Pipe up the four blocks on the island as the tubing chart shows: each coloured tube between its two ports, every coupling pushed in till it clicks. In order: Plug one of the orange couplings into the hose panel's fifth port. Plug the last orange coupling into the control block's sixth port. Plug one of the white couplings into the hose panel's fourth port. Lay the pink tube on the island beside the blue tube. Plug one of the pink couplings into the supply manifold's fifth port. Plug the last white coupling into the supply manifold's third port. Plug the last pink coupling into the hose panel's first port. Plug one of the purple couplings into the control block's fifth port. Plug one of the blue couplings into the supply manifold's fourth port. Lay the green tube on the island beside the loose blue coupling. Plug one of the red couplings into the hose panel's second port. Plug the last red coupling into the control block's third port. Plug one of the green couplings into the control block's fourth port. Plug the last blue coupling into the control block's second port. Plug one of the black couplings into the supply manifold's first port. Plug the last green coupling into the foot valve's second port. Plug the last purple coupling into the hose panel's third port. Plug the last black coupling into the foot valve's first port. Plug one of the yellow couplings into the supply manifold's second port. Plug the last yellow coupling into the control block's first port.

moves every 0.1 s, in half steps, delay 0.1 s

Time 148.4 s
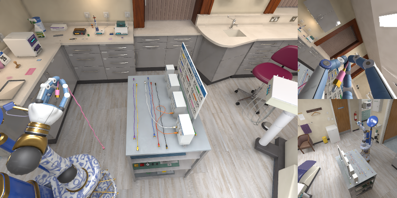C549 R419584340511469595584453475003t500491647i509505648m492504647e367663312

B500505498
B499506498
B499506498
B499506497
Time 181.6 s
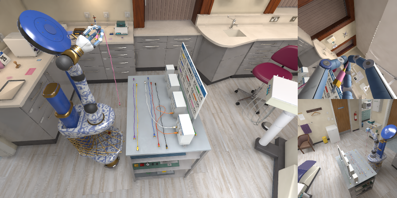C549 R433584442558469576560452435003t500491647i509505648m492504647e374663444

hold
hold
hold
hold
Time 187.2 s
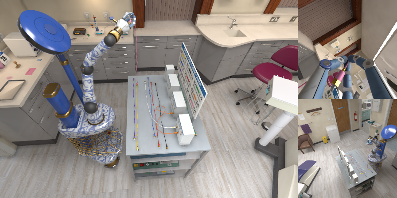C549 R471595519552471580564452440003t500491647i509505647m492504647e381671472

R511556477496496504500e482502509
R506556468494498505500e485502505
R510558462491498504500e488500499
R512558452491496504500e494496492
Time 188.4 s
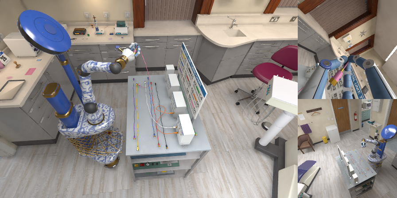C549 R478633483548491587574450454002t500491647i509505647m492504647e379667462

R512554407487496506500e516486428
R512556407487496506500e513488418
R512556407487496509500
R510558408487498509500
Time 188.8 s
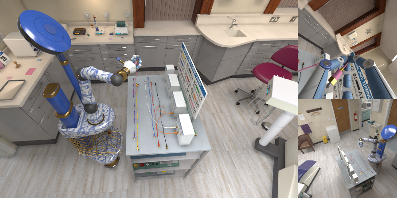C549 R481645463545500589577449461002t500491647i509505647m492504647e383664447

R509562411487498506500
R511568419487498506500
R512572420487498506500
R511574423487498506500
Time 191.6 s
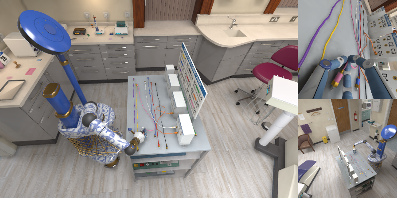C549 R491759391533546582589456489002t500491647i509505647m492504647e404699374

hold
R505486482498508501500
R509472464498514501500
R508462454500516500500
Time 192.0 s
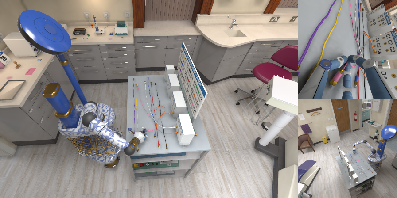C549 R492757388536547581589456486003t500491647i509505647m492504647e403699375

R512464452500516500500
R516470450500518500500
R518476451500518500500
R520484450500518500500
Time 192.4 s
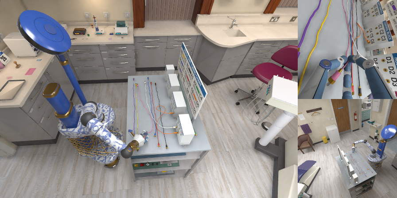C549 R495750378546547576586456475003t500491647i509505647m492504647e402698374

R523490451499516498500
R523494451499516498500
R521494452500516500500
R520494455502516499500
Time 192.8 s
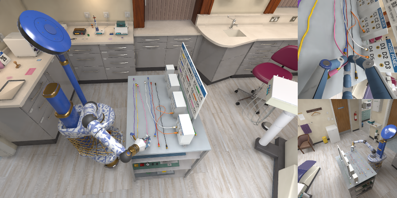C549 R500748367554547570583456466003t500491647i509505647m492504647e403701373

R520494459502514499500
R512496474
hold
hold
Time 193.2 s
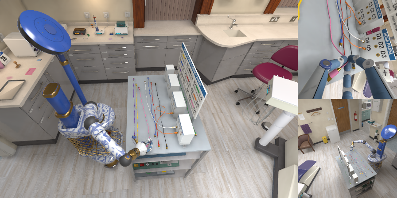C549 R504747360559546566580456459003t500491647i509504647m492504647e406705371

hold
hold
hold
hold
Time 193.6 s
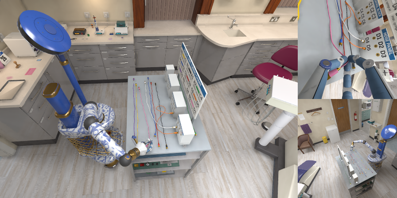C549 R504747360559546566580456459003t500491647i509504647m492504647e406705371

hold
R494504514500494500500
R486508529500486500500
R481508538500480500500
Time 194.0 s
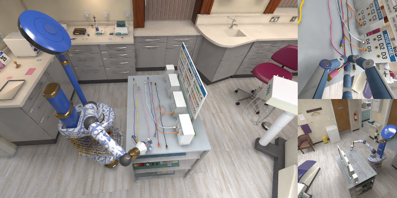C549 R503747362557546568581456461003t500491647i509504647m492504647e405704371

R480510541500476500500
R479514544500476500500
R480520541500476500500
R482524536500478500500
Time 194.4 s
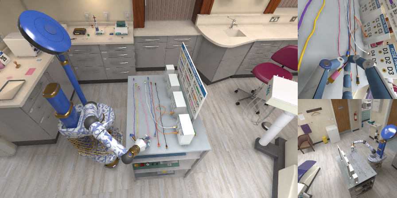C549 R498750371546546576586456475003t500491647i508505647m492504647e406704372

R486532527500480500500
R488536521500484500500
R492534515500488500500
R495520509498492501500
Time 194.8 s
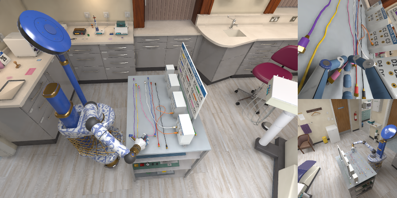C549 R495757376536546581588455486003t500491647i508505647m492504647e408707371

hold
R498500501
hold
R500500500
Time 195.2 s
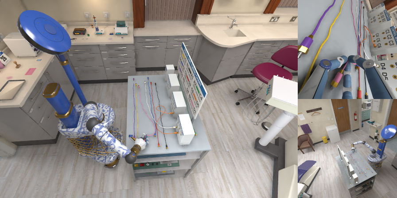C549 R494759377534547582589455489003t500491647i508505647m492504647e409708371

hold
hold
hold
R500500500
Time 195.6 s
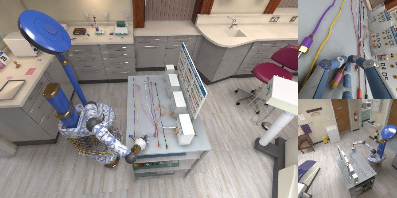C549 R494759377534547582589455489003t500491647i508505647m492504647e409708371

hold
hold
Rt500486498i510505499m491506499
hold
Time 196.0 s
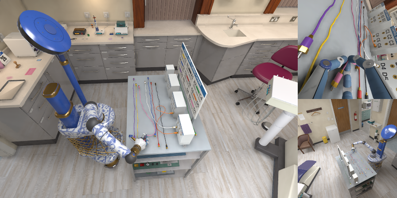C549 R494759377534547582589455489003t500491647i509505647m491504647e409708371

Rt500484499i510506499m491506499
Rt500487501i512507500m488507500
Ri511507500m488507500
Rm491505501
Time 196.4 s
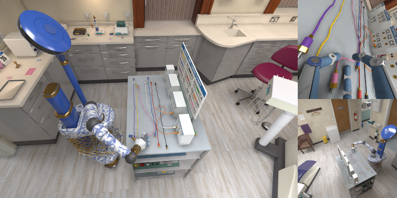C549 R494759377534547582589455489036t500472646i522512646m479512646e409708371

Rt500495500
Rt500493500
Rt500492501
Rt500491502
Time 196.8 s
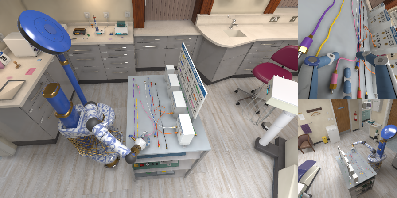C549 R494759377534547582589455489047t500468646i528516646m473516647e409708371

hold
Rt500492503
R500500500t500493503
R499478498t500494503
R497456495t500496502
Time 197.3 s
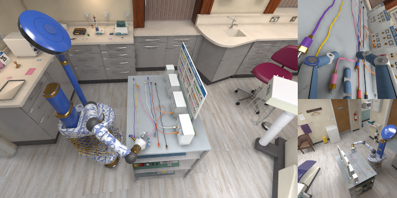C549 R494758377534547582589456489049t500467647i528516646m473516647e409708371

R496438493t500502500
R496436493t500505498
R496444497494504496500
R495452503488508493500
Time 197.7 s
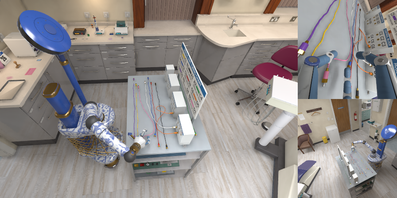C549 R494747376534547582589456489050t500465648i528516646m473516647e408704373

R491458509481512489500t500501499e453438527
R491464513473514486500
R488470521468516485500
R488474526468516485500
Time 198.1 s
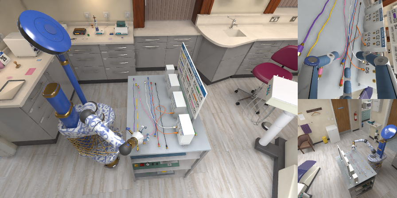C549 R492738377544555571584447489048t500468647i528516646m473516647e399692379

R486476527468518489500
R487478529468518489500
R486478531466516490500
R488478530467516492500
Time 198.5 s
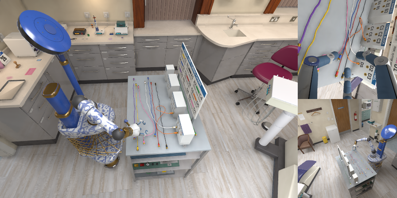C549 R490734382558564550577437492048t500468646i528516646m473516647e389675396

R488478530467518492500
R486480531468516494500
R488482530469516495500
R491484527471514496500
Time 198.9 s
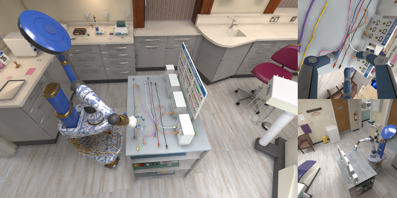C549 R488730388567569526572431499048t500468646i528516646m473516647e383666419

R494486523476512496500
R495490516481508498500
R497494508491504500500
hold
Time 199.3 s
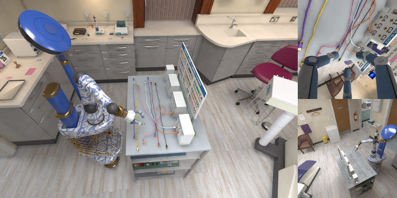C549 R486727392571570506570429506048t500468646i528516646m473516647e382663440

hold
hold
Rt500508500
Rt500518501
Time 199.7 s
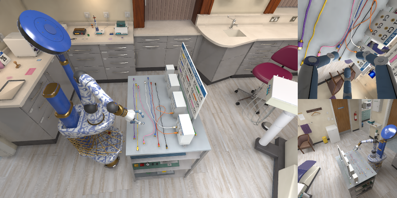C549 R486727392571571506570429506048t500468646i528516646m473516647e382663440

Rt500527491
Rt500533480
Rt500532474
Rt500525478
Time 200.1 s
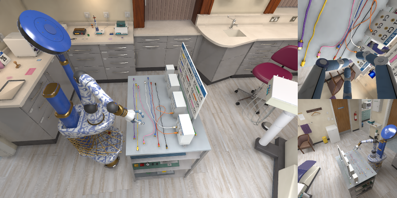C549 R486727392571571506570429506028t500502633i528516646m473516647e382663440

Rt500519481
Rt500514485
Rt500507486
hold
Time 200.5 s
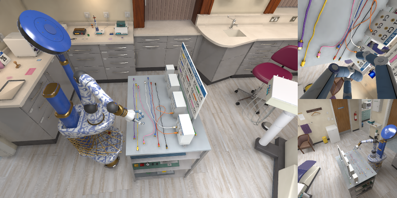C549 R486727392571571506570429506045t500527609i528516646m473516647e382663439

Rt500500494
Rt500500496
Ri492495500m509495500
Ri489493501m512493500
Ri488493500
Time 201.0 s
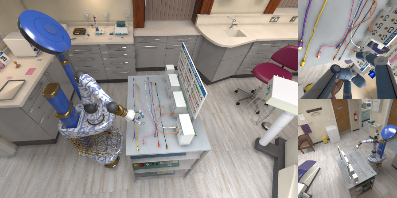C549 R486727392571571506570429506043t500528600i527516646m474515647e382663439

hold
hold
Rt500500501
hold
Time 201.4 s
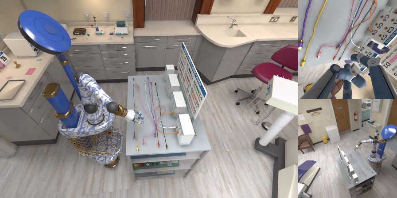C549 R486727392571571506570429506026t500528600i515509646m485509647e382663439

Rt500500502
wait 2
R500474500
R500448500
R498430501
R500424500
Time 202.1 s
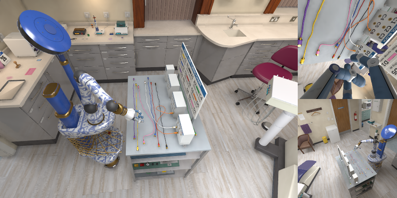C549 R486722392571571506570429506026t500528602i515509646m485509647e382663441

R500432500
R500448500
R502472499
R502490499
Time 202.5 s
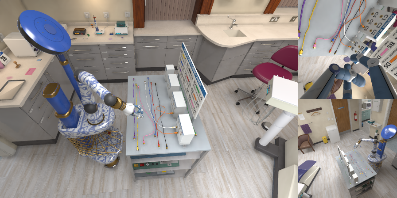C549 R486708392570571506571429506026t500528602i515509646m485509647e381664443

hold
hold
hold
R500498500500498500500
R502492504501494497500
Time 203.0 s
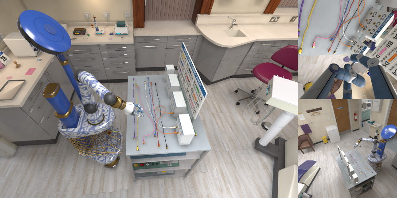C549 R486707392571571506570429506026t500528602i515509646m485509647e381664442

R505486506502486495500
R510482506502480495500
R516482505502474495500
R521488507504470494500
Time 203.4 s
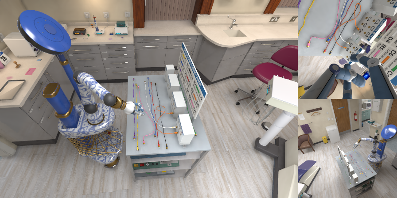C549 R487703394571568515567427513026t500528602i515509646m485509647e381663439

R527500509504466494500e519506435
R532512511503464496500e534510438
R540528518500460500500e550514442
R544538521496462502500e558518454
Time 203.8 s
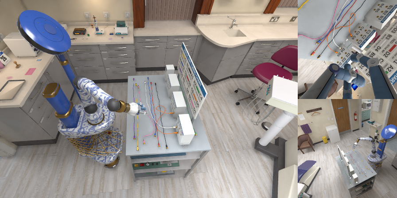C549 R493704397567566534560425528026t500528602i515509646m485509647e385665426

R542540526497466504500e560520468
R537540531496470504500e559518480
R532540529496474504500e553516490
R523532524495478503500e540514496
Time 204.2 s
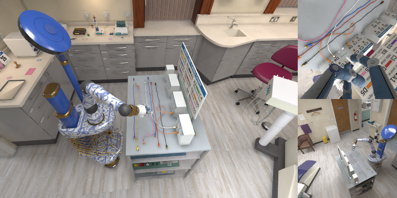C549 R501712403555569547553428544026t500528602i515509646m485509647e398668418

R515522517496486502500e527510500
R507510510498494501500
hold
hold
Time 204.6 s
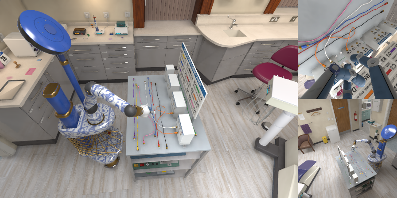C549 R504717406550571550550429550026t500528602i515509646m485509647e404671418

hold
R492508529500498500500
R483518560500494500500
R475526586500486500500
R473530596500476500500
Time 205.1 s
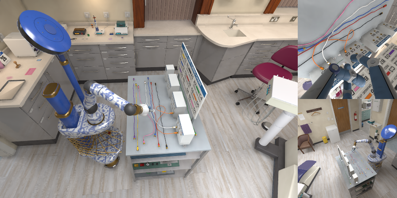C549 R502718412549570551549429551026t500528602i515509646m485509647e401669421

R473532600498470501500
R473532604498470501500
R472532605501470502500
R473532603501470502500
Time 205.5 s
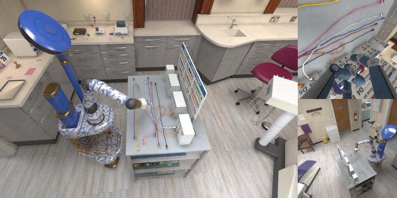C549 R496725433539571559538429560026t500528602i515509646m485509647e398667426

R473532604500470500500
R473532604500470500500
R473532603501470502500
R473532604501470502500
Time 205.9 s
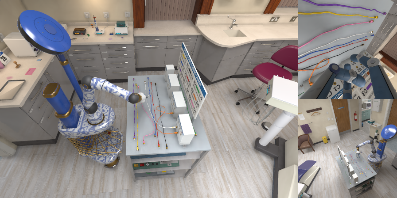C549 R489732456525571566524429567026t500528602i515509646m485509647e397666430

R473532604500470500500
R474532606500470500500
R473532604500472500500
R473532604500472500500
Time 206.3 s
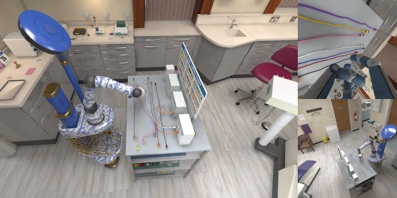C549 R483740479509571570509430570026t500528602i515509646m485509647e401667433

R473532604500472500500
R473534604502472499500
R474538602502474499500
R476538592500478500500
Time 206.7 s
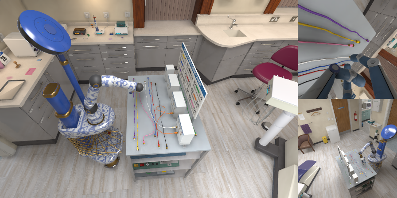C549 R476748504493571570493429571026t500528602i515509646m485509647e411671437

R484544566500486500500
R489546537
R495528513
hold
